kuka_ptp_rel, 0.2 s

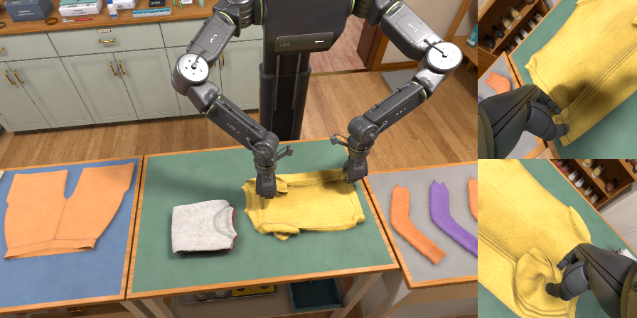R joints 81 37 -117 91 66 -52 67, 497 -167 825, -41 0 -91, 91 0 -41, 11, tips 13 23 104, 12 55 105, 5 36 63, -8 34 55, -18 33 50. L joints 73 33 -107 96 58 -62 75, 469 105 824, -41 0 -91, -91 0 41, 10, tips 13 -23 105, 12 -56 106, 6 -36 62, -8 -34 55, -18 -33 50. Torso joints 780. Base. Camera 1080 -286 1695, -64 3 -77, 9 99 -4

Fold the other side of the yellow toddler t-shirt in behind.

R: PTP_REL {A1 -0.77, A2 0.61, A3 0.16, A4 1.66, A5 -9.85, A6 1.47, A7 6.44}
R: GRIP(10.8)
L: PTP_REL {A1 -0.25, A2 0.80, A3 -1.12, A4 2.18, A5 -9.63, A6 1.58, A7 6.20}
L: GRIP(10.2)
